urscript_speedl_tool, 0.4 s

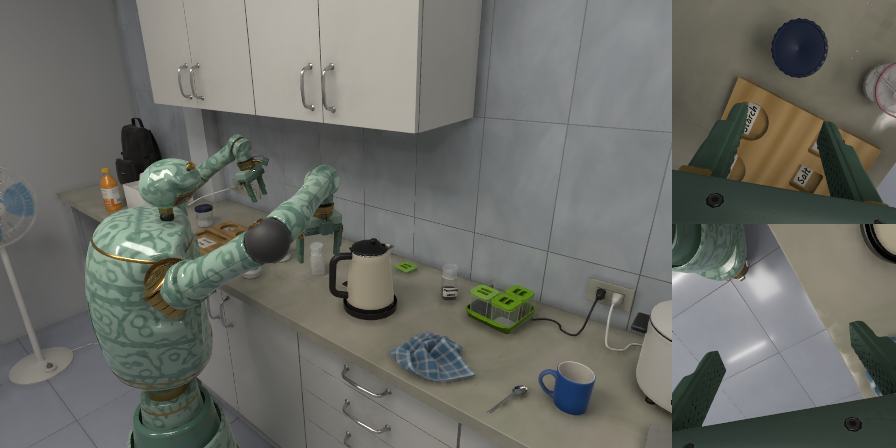R -65 533 1113, -9 100 2, 87 7 49, 100. L -324 544 1696, 25 96 8, -48 19 -86, 56. Base. Camera 818, -1 37 93, 100 3 0

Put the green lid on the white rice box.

speedl(in_tool([0.000, 0.000, 0.000, 0.00, 0.00, 0.00]), a=5) # right
rq_move(24) # right
speedl(in_tool([0.000, 0.000, 0.000, 0.00, 0.00, 0.00]), a=5) # left
rq_move(124) # left
set_base([0.118, -0.151, -0.259])
